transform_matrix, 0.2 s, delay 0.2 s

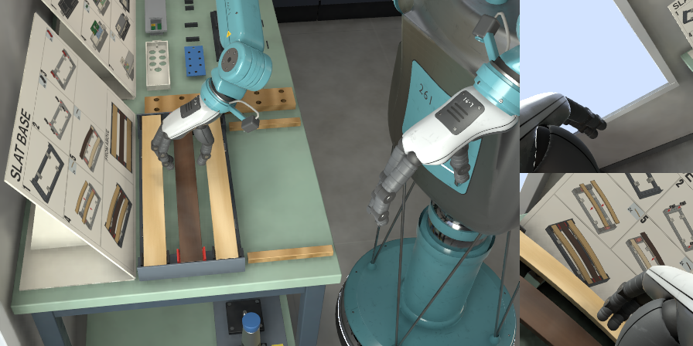R 581 -166 86, 2 -2 -100, 94 -35 2, 41, tips 15 20 124, 21 75 125, 4 76 126. L 469 289 397, 0 0 -100, -100 0 0, 96, tips 15 12 123, 21 -106 124, 4 -106 125. Base. Camera 876 658 961, -33 -61 -72, -89 46 2
right matrix: 0.345 0.938 0.019 0.581 0.938 -0.345 -0.017 -0.166 -0.009 0.024 -1.000 0.086; gripper: 0.041; thumb: 0.015 0.020 0.124; index: 0.021 0.075 0.125; middle: 0.004 0.076 0.126
left matrix: -0.001 -1.000 0.000 0.469 -1.000 0.001 -0.002 0.289 0.002 0.000 -1.000 0.397; gripper: 0.096; thumb: 0.015 0.012 0.123; index: 0.021 -0.106 0.124; middle: 0.004 -0.106 0.125
base: 0.000 0.000 0.000

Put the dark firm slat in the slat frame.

right matrix: 0.353 0.936 0.007 0.523 0.935 -0.353 -0.012 -0.171 -0.009 0.011 -1.000 0.142; gripper: 0.048; thumb: 0.015 0.015 0.124; index: 0.021 0.078 0.125; middle: 0.004 0.078 0.126
left matrix: -0.001 -1.000 0.001 0.468 -1.000 0.001 -0.002 0.289 0.002 -0.001 -1.000 0.397
